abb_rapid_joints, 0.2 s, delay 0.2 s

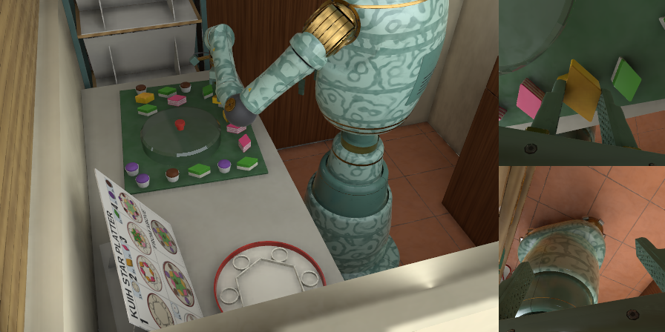R joints 32 44 -71 119 71 -103 101, 294 -175 -7, 0 1 -100, 0 -100 -1, 110. L joints 37 30 -41 106 98 -139 121, 432 192 98, 1 -1 -100, 37 -93 1, 35. Torso joints 378. Base. Camera -421 1286 1034, 42 -61 -67, -83 -56 0
T_ROB_R: MoveAbsJ [32.0,43.6,-70.5,118.5,71.4,-102.8,100.8], vmax, fine, tool0;
T_ROB_R: g_MoveTo 110.0;
T_ROB_L: MoveAbsJ [37.4,29.7,-40.6,105.7,97.9,-138.9,120.9], vmax, fine, tool0;
T_ROB_L: g_MoveTo 34.5;
Set_torso [377.6];
Set_base [0.0,0.0,0.0];

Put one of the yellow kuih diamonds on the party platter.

T_ROB_R: MoveAbsJ [32.1,43.7,-70.5,118.7,71.5,-103.1,101.1], vmax, fine, tool0;
T_ROB_L: MoveAbsJ [26.0,45.8,-31.0,117.9,101.9,-133.9,122.6], vmax, fine, tool0;
T_ROB_L: g_MoveTo 30.7;
Set_torso [376.6];
Set_base [0.1,-0.1,0.0];
